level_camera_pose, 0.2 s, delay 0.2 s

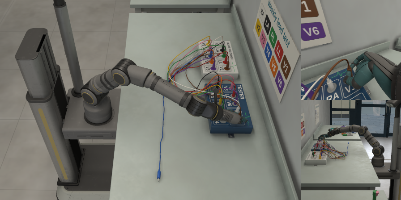R 353 983 852, 57 60 56, 71 -2 -70, 3, tips 16 28 91, 15 49 92, 6 38 53. Base. Camera 1917, -1 72 69, 100 1 0
R588746463557560556571498430003t500500500i500500500m500500500 B500500500

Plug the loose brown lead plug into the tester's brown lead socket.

R591748466559558556571495430000t501504499i501496498m500500499
